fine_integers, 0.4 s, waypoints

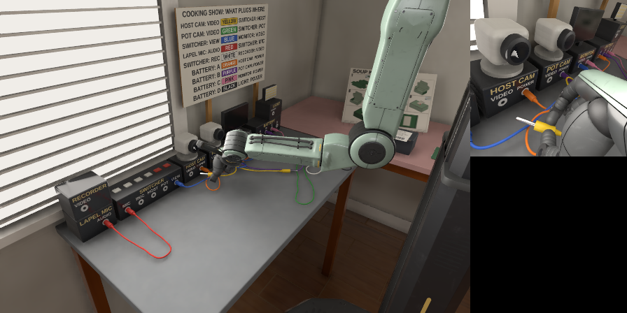R 558 -2 54, 37 11 -92, 34 -94 3, 0, tips 22 42 128, 25 67 131, 8 54 76, -14 52 67. Base. Camera 24 727 635, 46 -75 -48, -85 -53 1
55806,-174,5421,-29930,-5401,-6094,0,2210,4177,12821,2502,6692,13051,805,5380,7587,-1381,5161,6701,0,0,0

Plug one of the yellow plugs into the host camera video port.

58349,675,3041,-31547,144,-7113,64,2516,6287,11609,2888,4725,11699,806,5404,7601,-1376,5080,6831,-23,0,-7
